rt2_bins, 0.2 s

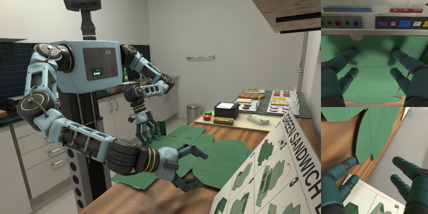R 671 -203 930, 58 71 -40, 1 49 87, 60, tips 18 -38 131, 19 38 131, -19 38 131, -19 -38 131. L 357 19 878, 37 0 -93, 0 100 0, 60, tips 18 38 131, 19 -38 131, -19 -38 131, -19 38 131. Base. Camera 860 -671 1247, -52 81 -25, 85 53 -6

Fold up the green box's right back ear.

0 133 140 120 128 128 128 119 128 128 128 128 128 128 128 128 128 128 128 128 128 128 127 128 128 128 119 128 128 128 128 128 128 128 128 128 128 128 128 128 128 128
